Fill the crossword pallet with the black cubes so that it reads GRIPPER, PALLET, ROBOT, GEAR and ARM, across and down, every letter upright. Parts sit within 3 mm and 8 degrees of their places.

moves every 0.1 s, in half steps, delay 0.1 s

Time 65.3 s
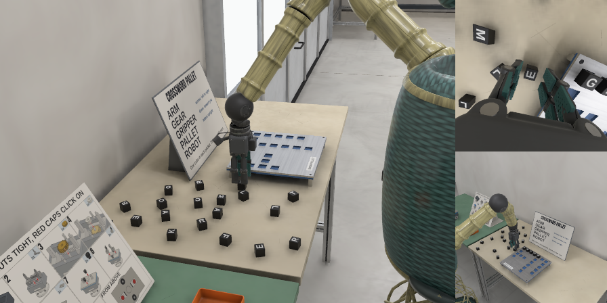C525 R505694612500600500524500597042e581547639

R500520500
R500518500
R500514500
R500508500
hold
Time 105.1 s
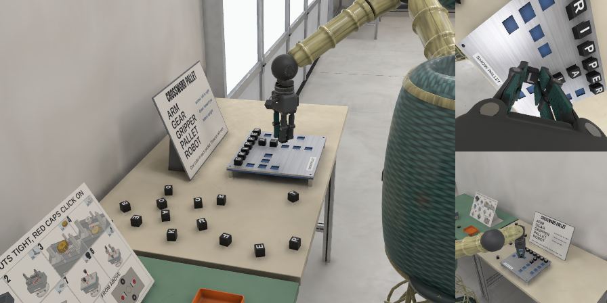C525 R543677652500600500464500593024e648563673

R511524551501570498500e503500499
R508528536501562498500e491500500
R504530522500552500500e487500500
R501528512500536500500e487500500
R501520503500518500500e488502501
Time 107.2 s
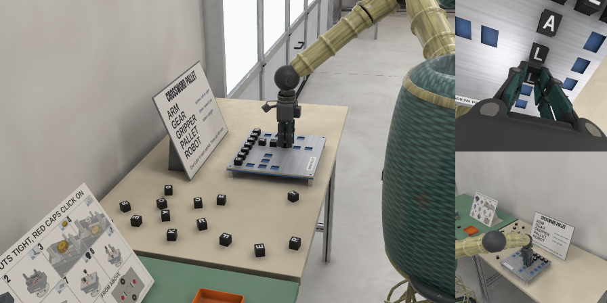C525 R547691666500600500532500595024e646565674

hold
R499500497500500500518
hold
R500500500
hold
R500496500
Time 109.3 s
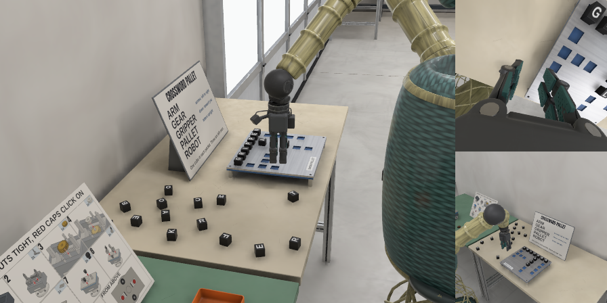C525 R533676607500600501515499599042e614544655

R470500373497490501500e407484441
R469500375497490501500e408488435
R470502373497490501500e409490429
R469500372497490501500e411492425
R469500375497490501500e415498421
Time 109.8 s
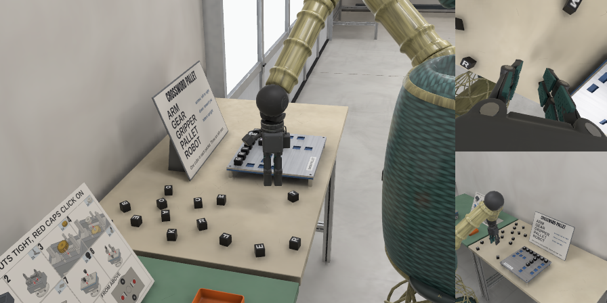C525 R525677573500600501506499600042e588539637

R469504375499490502500e418504420
R471512376500490500500e417510417
R471528385498490499500e416518416
R474544395497490501500e418528420
R480554419497490501500
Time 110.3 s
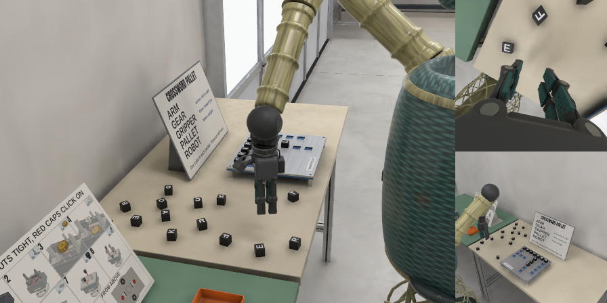C525 R517679540501600501496499600042e565540614

R485554442497490501500
R492546468497492501500
R495534484
R498520495
R501510498
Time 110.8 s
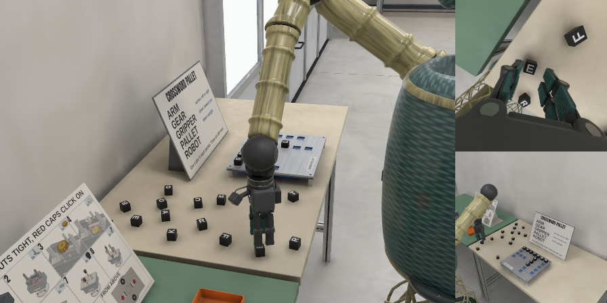C525 R514692526501600500489500599042e551547600

R500504500e498504504
Re500504504
hold
hold
R496500495
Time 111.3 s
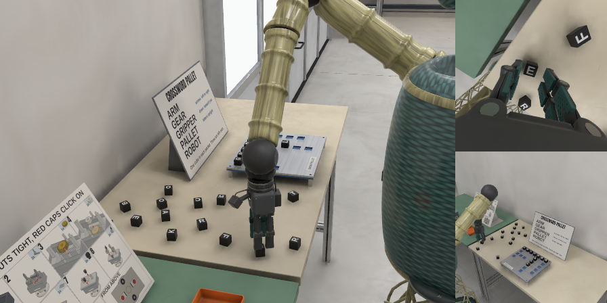C525 R514694526500600500489500599042e550548600

R492504494
R493512496500502500500
R498518499
R500520500
R500518500e489512494
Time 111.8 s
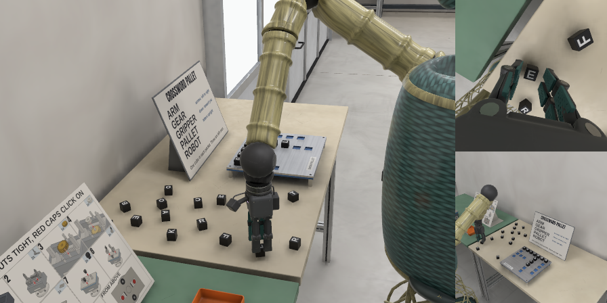C525 R513696525500600500490500599042e549550598

R500514500e492510498
R500510500e495506497
Re497502496
hold
hold
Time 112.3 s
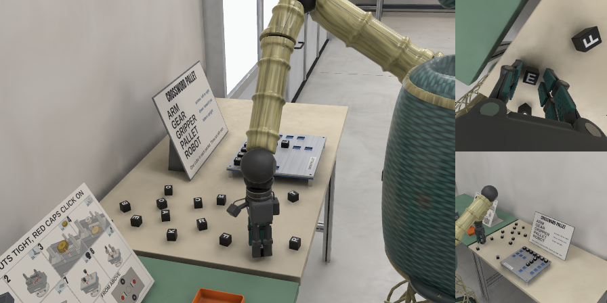C525 R513699525500600500490500599042e547552598

R500500500500500500460
R500500500500500500460
R500500500500500500460
R500498500500500500472
hold
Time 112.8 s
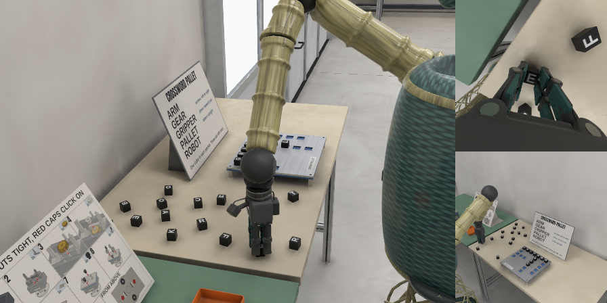C525 R513699525500600500490500599024e547552598

hold
R501492498
R500474500
R502446505e528474524
R507418517e550462543
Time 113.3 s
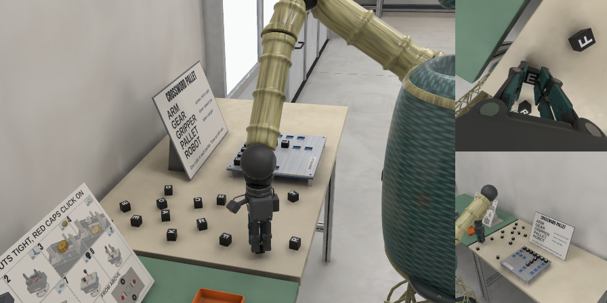C525 R513695525500600500490500599024e548550598

R514410542500504500500e566456558
R523424567500506500500e576460575
R528450592500508500500e578470583
R535478609501510498500e577484584
R537494617501510498500e577494584
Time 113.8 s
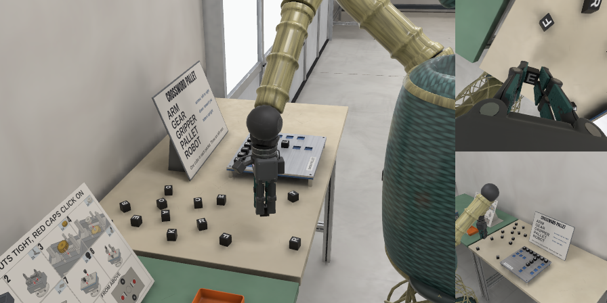C525 R518677542499600499495500600024e566539615

R539500618501510498500e579498581
R538500620501510498500e583500578
R538500620503510499500e587504576
R538500620503510499500e590508573
R539502618503510499500e594510571
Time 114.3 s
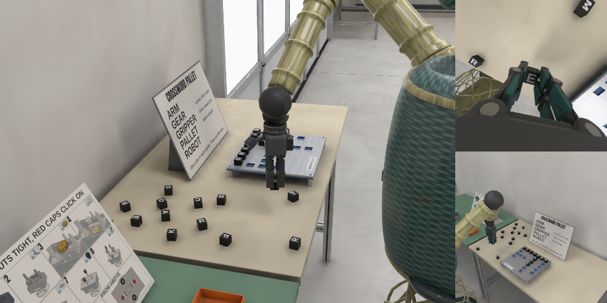C525 R528676574500600499504501600024e589539638

R536500619503510499500e597512565
R538500620501510498500e599516560
R538500620501510498500e602520555
R537502617503510499500e601522552
R536502619503508499500e598526546
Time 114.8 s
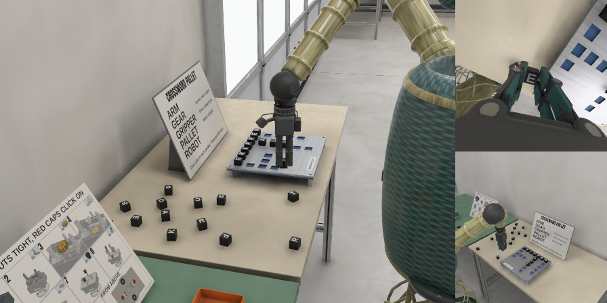C525 R538676607500600499513501599024e616544656

R535500621503510499500e599526539
R538500620503510499500e596528533
R538500620503510499500e594530528
R537502617503510499500e585532523
R534506611503510499500e575536522
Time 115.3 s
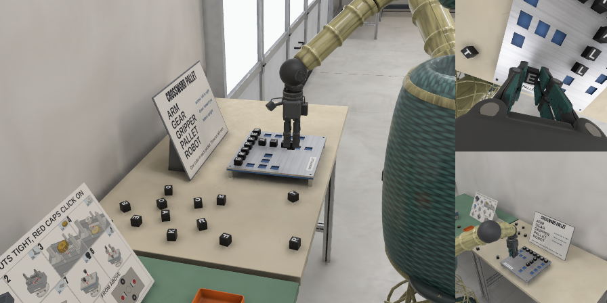C525 R549677639500600499522501598024e644553667

R530512600503510499500
R525524584501510498500
R517530561501508498500
R511532538503508499500
R506528519e501512507
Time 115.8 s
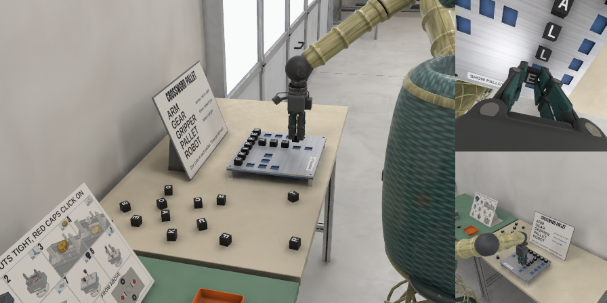C525 R556682661500600499530501595024e658561672

R503522506
R501514503
R500506500
hold
R499500497
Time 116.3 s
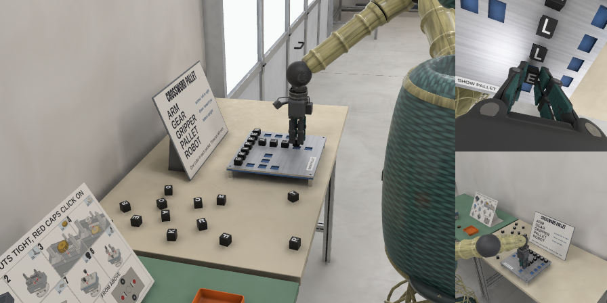C525 R556686663500600500531500595024e657563673

hold
hold
hold
R500504500500502500500
R502510501
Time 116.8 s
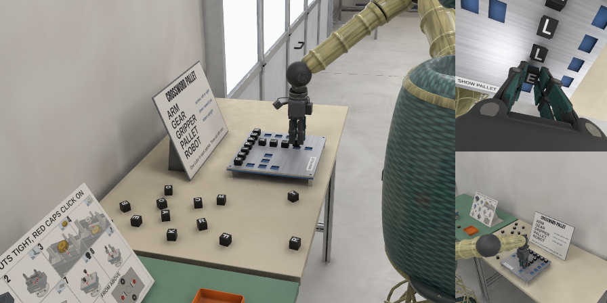C525 R556687663500600500531500595024e657563673

R500514500500502500500
R501514498
R501510498
R499508497
R498504499
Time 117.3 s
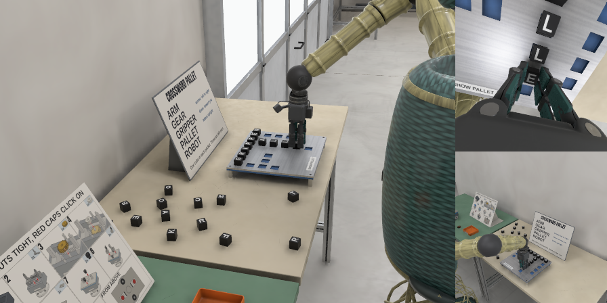C525 R557690663500600500532500595024e655564674

hold
hold
R501500498500500500518
hold
hold
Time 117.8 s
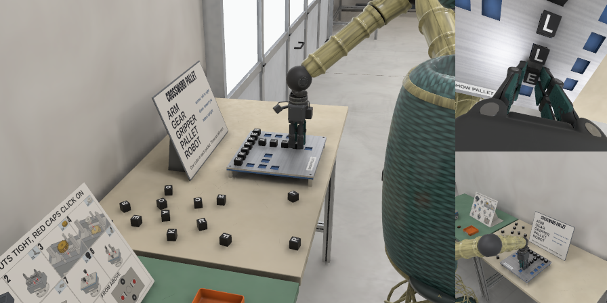C525 R557691663500600500532500595036e655564674

hold
R500496500
R500484500e512500499
R499466497e518494496
R497444485500504500500e520480488
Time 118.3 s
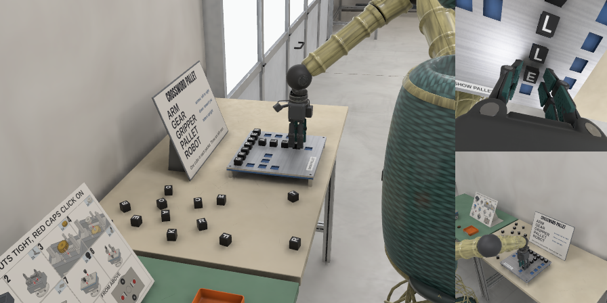C525 R557688663500600500532500595042e656564674

R495432468500508500500e514468482
R489450440500514500500e492460480
R484476412501520498500e459456478
R480494389499524497500e436454475
R478498380498526499500e425450471
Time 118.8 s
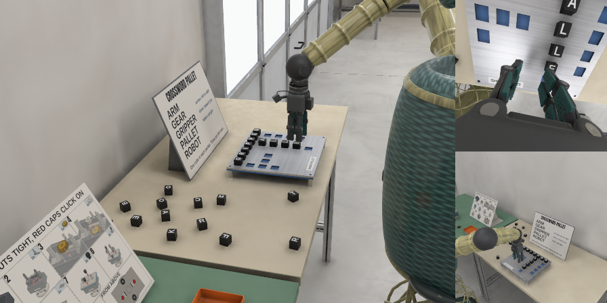C525 R554677648500600501544499590042e655556669

R479500373498526499500e414450465
R479500373500524500500e408452460
R479506373497526501500e403454453
R478514375497526501500e394460448
R480530385497526501500e383472447
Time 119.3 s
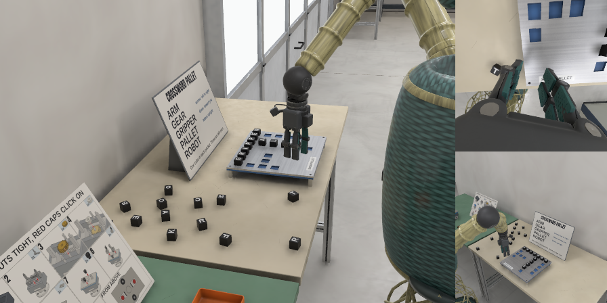C525 R548677614500600501565499576042e631541658

R481546399497526501500e382484446
R485554422497524501500e390496450
R490554442497522501500e408506460
R495544468497518501500
R497534485497512501500
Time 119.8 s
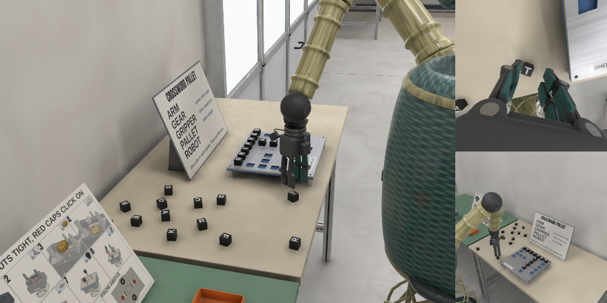C525 R544690592500600501580499560042e600537643

R498520495
hold
R500502500
hold
hold
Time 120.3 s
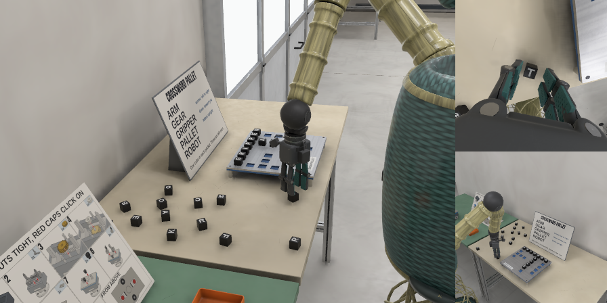C525 R544694591500600500582500557042e594538641

hold
R497506496500502500500
R497516496
R497522496
R499524497e477514497
R501518498e484512500
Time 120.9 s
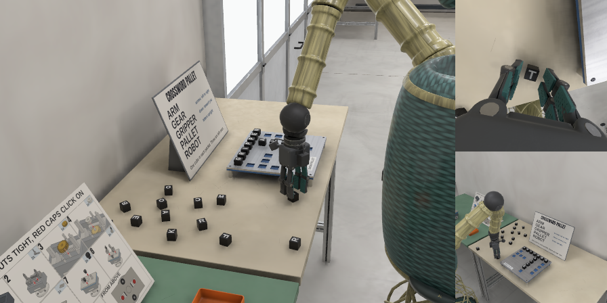C525 R543697591500600500583500556042e591539640

R500510500e491506500
Re496502498
hold
hold
R502500501500502500460
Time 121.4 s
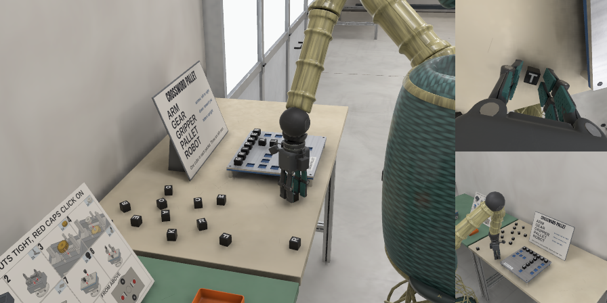C525 R543699591500600500583500556042e589541640

R500500500500502500460
R500500500500500500461
hold
hold
hold
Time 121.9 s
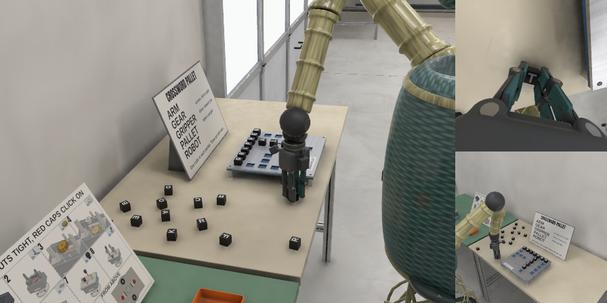C525 R543699591500600500583500556024e589541640

R501490498
R501476498
R502450505500498500500e549478510
R503422515500496500500e584470525
R512412536500490500500e612476537
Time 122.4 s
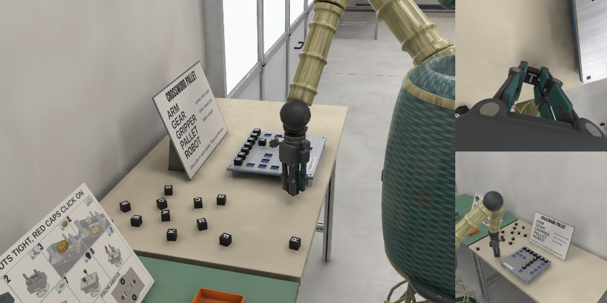C525 R544692592500600500582500557024e594538640

R522422561501482498500e627492550
R527446585501478498500e629514560
R533474604500476500500e621530562
R535494612502474501500e614540559
R538500616503474499500e609544551
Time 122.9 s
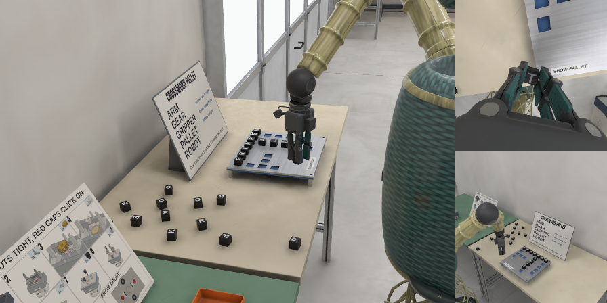C525 R551676613499600499571501571024e628538655

R538500616503476499500e604546542
R536500615503476499500e601546536
R537504613503474499500e593548529
R536508607503474499500e583548524
R530516593503474499500e564546521
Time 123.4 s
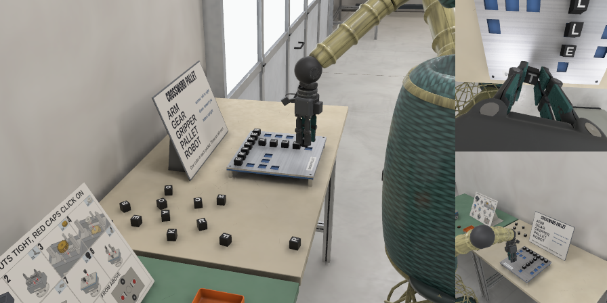C525 R561677643499600499552501585024e657552667

R525526577503474499500e541542517
R516530554504476500500e522532514
R510532532503480499500e508524511
R507528517503488499500e496514507
R503522506e494508506
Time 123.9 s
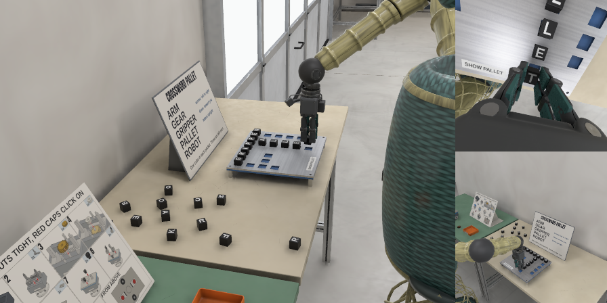C525 R566684659500600499533501594024e668563671

R499512502500498500500
R498506499500498500500
hold
hold
hold
R502506501
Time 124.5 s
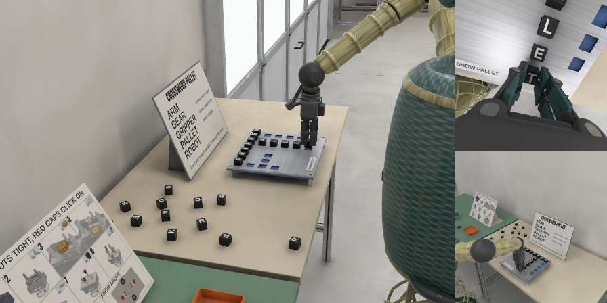C525 R566687660500600500531500595024e667564672

R502512501
R500516500
R500514500
R500510500
R498508499
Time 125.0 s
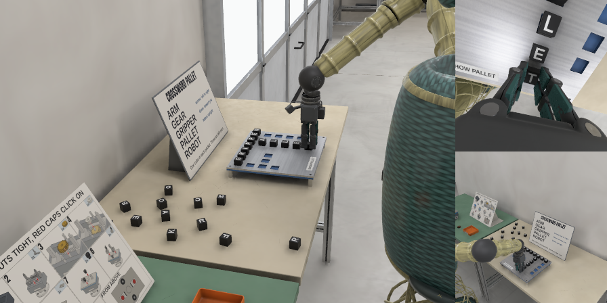C525 R567690660500600500532500595024e666565673

hold
hold
R501504498500500500518
hold
hold
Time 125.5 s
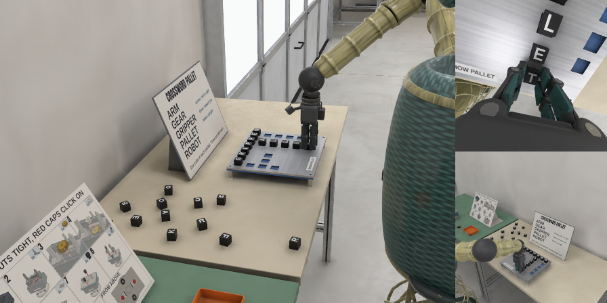C525 R567691660501600500531500595036e665565673

R498498499
R498490499
R498474499e518498496
R494452494500498500500e521490491
R483432489500496500500e512476486
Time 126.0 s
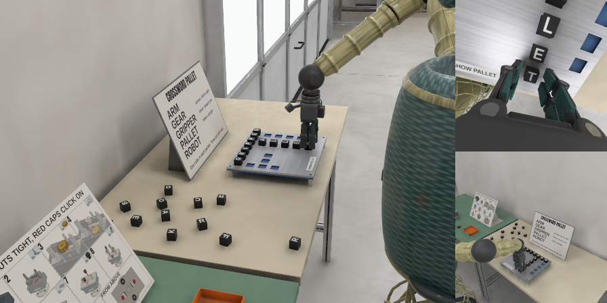C525 R566687660500600500531500595042e666564673

R462438477500492500500e478466486
R434462462500486500500e432466491
R410486447501482498500e393468493
R396498440500480500500e374474489
R391500437500478500500e370480485
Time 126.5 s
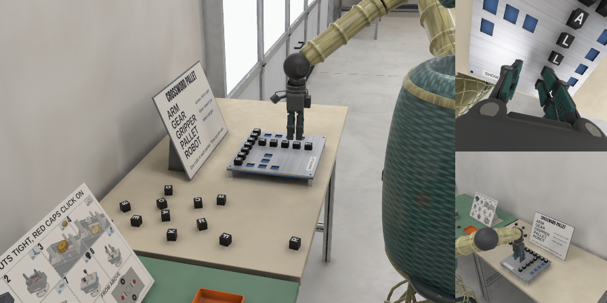C525 R550677650501600500520500598042e654556670

R392500435499478502500e373488482
R389500436499480502500e378494478
R389500436499480502500e382500475
R387500435499480502500e385506473
R389500436499480502500e388510467
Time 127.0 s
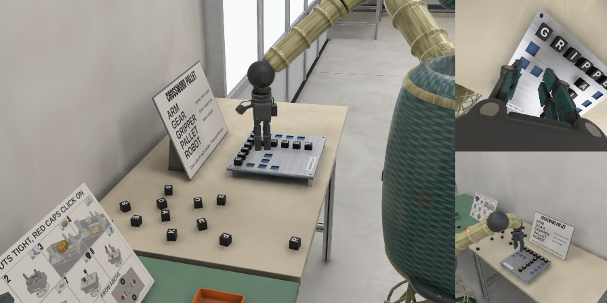C525 R520676633501600500500500600042e620553664

R389500436499480502500e392514465
R388500438501480503500e397518463
R389500436501480503500e399522460
R389502436499480502500e401526456
R388500438499480502500e403528453
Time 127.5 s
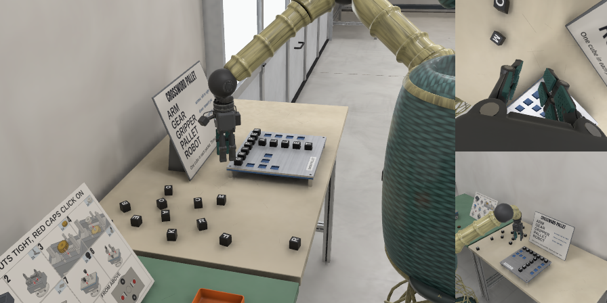C525 R493676618501600501483500599042e590557653

R386500437499480502500e407532450
R389502436501480503500e408538446
R388508438501478503500e410544443
R393520441501478503500e413550442
R402538445499480502500e418560445
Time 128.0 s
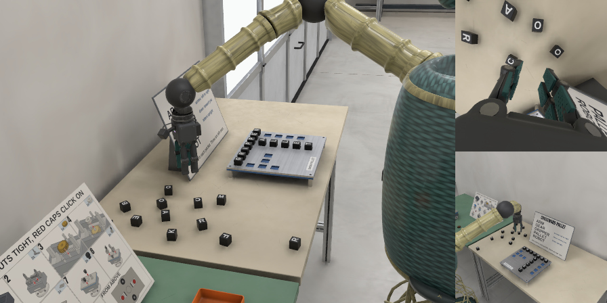C525 R460678599501600500463500593042e564567639

R420552455499482502500e431560452
R440558468501482503500e446558465
R460550481501484503500
R480540491501488503500
R492528498
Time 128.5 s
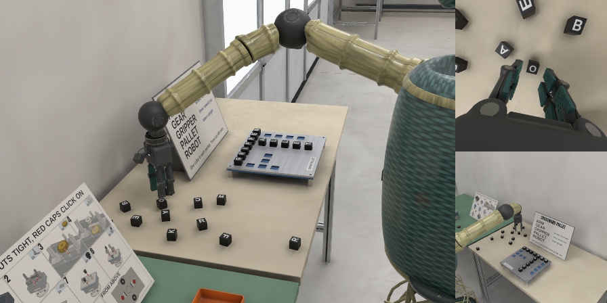C525 R443691589501600500448501585042e546582627

R500516500501498503500
R499504502
hold
hold
hold
hold
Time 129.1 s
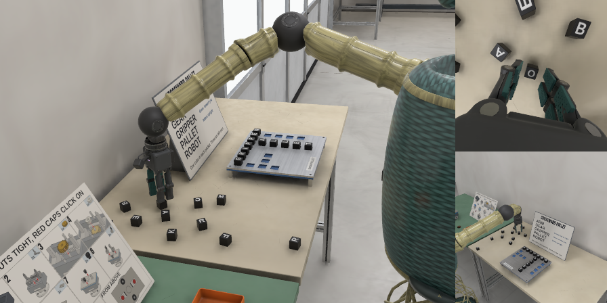C525 R442694589500600500446500584042e545584626

R502500501
hold
R502500501
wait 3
R500508500
R500516500
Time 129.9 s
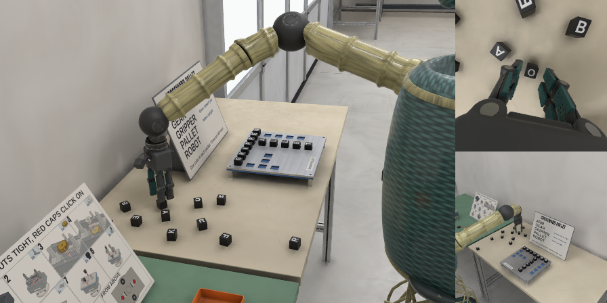C525 R443694589500600500446500584042e545584626

R501522498
R501524498
R500518500
R500510500
hold
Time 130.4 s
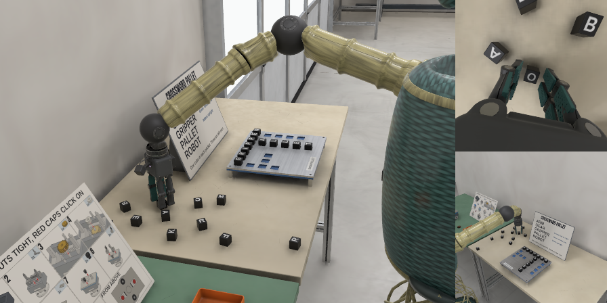C525 R443699589500600500446500584042e544587626

hold
hold
R500500500500500500460
R500500500500500500460
R500500500500500500464
hold
